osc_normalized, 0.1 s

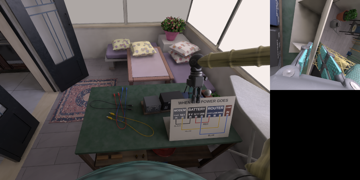R 548 -488 261, -49 5 -87, -86 13 49, 28. Base. Head -12 45. Camera 130 -18 851, 69 -15 -71, -21 -98 0

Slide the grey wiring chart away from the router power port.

[-0.018, 0.001, -0.036, 0.000, 0.000, 0.000, 0.57, 0.000, 0.000, 0.000, 0.000, 0.000]
